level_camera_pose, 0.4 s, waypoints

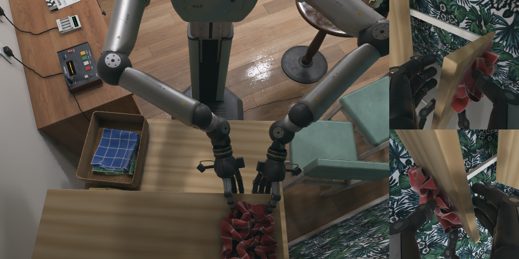R 102 884 118, 22 49 -84, 23 81 53, 55, tips 0 -37 145, 23 36 146, 0 36 147, -23 38 147. L 206 897 108, -19 50 -84, 14 -84 -53, 55, tips 0 37 145, 23 -36 146, 0 -36 147, -23 -36 146. Base. Camera 2008, -2 93 38, 100 3 0
R525721279522549416523581553055t500500500i500500500m500500500r500500500 L551724277481550416514416447055t500500500i500500500m500500500r500500500 B500500500

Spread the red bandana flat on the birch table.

R525722280522550416523581554056r500491499 L552725277482551416513417447056i500499500
